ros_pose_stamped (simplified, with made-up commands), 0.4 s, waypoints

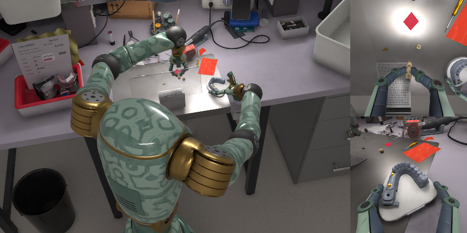R 545 61 791, 30 82 -50, 94 -34 0, 74, tips 0 -43 97, 0 42 98. L 485 195 840, -1 0 -100, 60 -80 -1, 3, tips 0 7 96, 0 -7 96. Camera -389 -401 1904, 51 37 -78, 52 -85 -6
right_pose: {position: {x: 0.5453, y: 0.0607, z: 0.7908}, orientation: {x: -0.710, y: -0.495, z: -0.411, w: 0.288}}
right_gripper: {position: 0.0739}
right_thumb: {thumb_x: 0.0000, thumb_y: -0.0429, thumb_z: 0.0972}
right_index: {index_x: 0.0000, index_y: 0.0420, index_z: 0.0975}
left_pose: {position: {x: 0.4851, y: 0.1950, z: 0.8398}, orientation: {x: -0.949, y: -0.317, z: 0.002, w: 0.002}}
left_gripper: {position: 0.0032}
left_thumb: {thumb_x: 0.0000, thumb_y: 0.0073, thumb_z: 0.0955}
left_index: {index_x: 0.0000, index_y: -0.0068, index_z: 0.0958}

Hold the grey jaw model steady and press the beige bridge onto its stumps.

right_pose: {position: {x: 0.5453, y: 0.0606, z: 0.7902}, orientation: {x: -0.709, y: -0.495, z: -0.411, w: 0.287}}
right_gripper: {position: 0.0585}
right_thumb: {thumb_x: 0.0000, thumb_y: -0.0232, thumb_z: 0.0984}
right_index: {index_x: 0.0000, index_y: 0.0138, index_z: 0.0973}
left_pose: {position: {x: 0.5214, y: 0.1221, z: 0.8403}, orientation: {x: -0.891, y: -0.453, z: 0.001, w: 0.000}}
left_gripper: {position: 0.0000}
left_thumb: {thumb_x: 0.0000, thumb_y: -0.0067, thumb_z: 0.0872}
left_index: {index_x: 0.0000, index_y: 0.0145, index_z: 0.0824}
